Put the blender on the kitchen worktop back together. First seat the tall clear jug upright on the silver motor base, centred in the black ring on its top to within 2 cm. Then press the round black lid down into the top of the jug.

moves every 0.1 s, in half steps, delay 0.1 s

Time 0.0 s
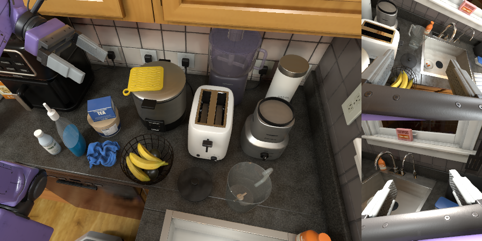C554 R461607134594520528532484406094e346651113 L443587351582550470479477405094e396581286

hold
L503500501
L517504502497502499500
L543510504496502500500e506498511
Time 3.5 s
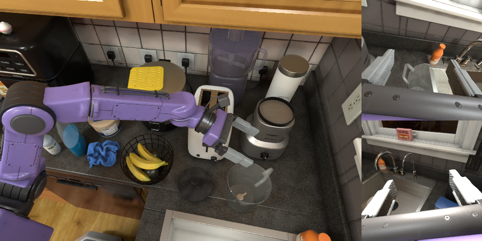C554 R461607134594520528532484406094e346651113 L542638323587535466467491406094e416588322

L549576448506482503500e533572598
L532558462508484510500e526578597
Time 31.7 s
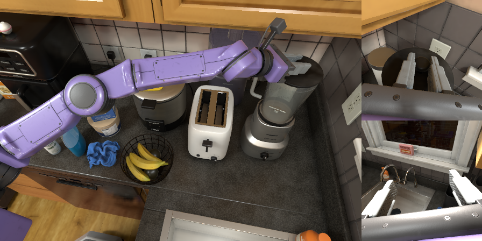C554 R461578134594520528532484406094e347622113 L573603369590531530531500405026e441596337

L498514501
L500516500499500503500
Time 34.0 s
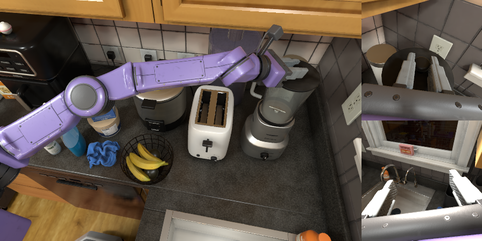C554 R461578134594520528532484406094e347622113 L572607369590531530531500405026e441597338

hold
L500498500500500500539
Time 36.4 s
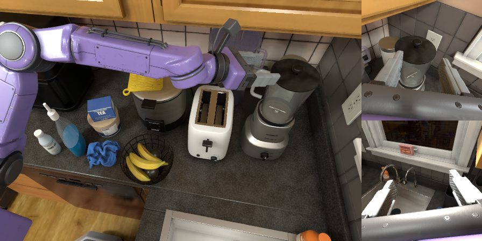C554 R461578134594520528532484406094e347622113 L545596357590531530531500405065e412572350

hold
hold
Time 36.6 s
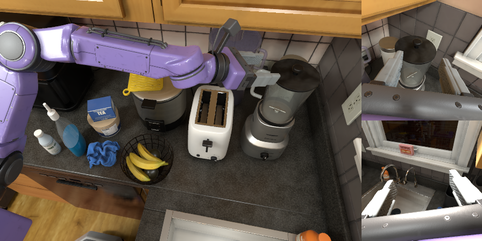C554 R461577134594520528532484406094e347622113 L545596357590531530531500405065e412572350

hold
hold
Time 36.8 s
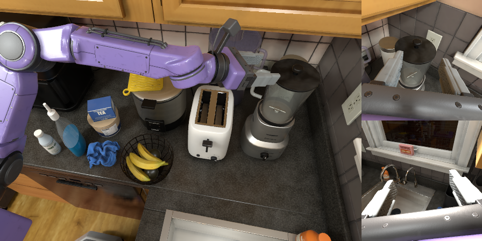C554 R461578134594520528532484406094e347622113 L545595357590531530531500405065e412572350

done
